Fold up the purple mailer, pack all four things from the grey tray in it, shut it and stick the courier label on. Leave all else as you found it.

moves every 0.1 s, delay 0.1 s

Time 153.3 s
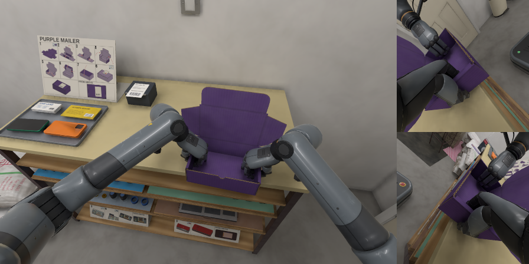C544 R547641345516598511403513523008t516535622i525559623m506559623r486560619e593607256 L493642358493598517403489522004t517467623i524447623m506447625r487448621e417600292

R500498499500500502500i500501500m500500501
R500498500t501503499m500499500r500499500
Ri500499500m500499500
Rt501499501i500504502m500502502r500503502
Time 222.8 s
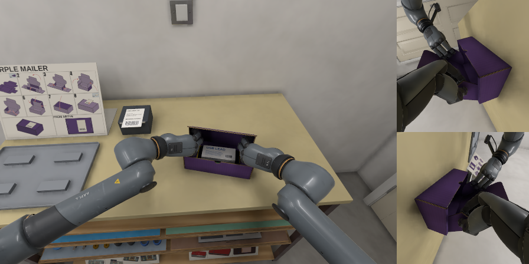C544 R541618355516542589402498518000t518544620i525558623m506558623r487557620e599610232 L489619364518542589402503519000t517456620i524443624m506443623r487445621e395601266

Ri500501500r500502500
Rt500499500i500502500m500502500r500503500
Rt500499500i500502500m500503500r500503500
Rt499492500i501506500m500506500r499507500
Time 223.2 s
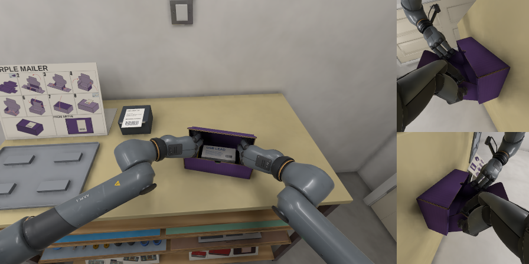C544 R541618354516542589402498518001t519542621i525560624m506559623r486559620e599610232 L489619364518542589402503519000t517456620i524443624m506443623r487445621e395601266

Rt499484502i501509501m500509501r499510500
Rt498481502i501507501 Lt505477488i498519491r500502500
Rm500505501
Rt499495501i500502500
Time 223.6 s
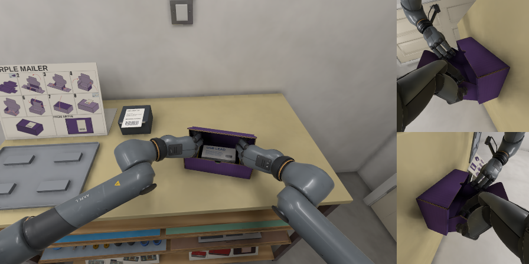C544 R541618354516542589402498518024t517528622i525568625m506568624r486568620e599610232 L490619364518542589402503519000t518456620i524443624m506443623r487445621e395601266

Rt500501501 Lr500499500
Rr500501500
hold
R500500500 Lr500502500
